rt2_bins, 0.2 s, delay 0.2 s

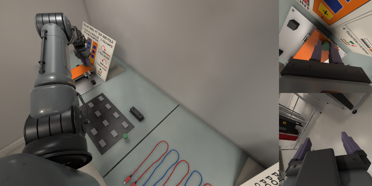R -416 -257 949, -78 -20 -59, 15 86 -49, 94. L 51 891 875, 0 0 -100, 83 -56 0, 24. Base. Head 72 52. Camera 184 72 1462, 20 59 -78, 95 -32 0

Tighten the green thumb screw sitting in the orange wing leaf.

0 128 128 128 128 128 128 0 128 128 128 129 128 45 216 128 128 128 128 128
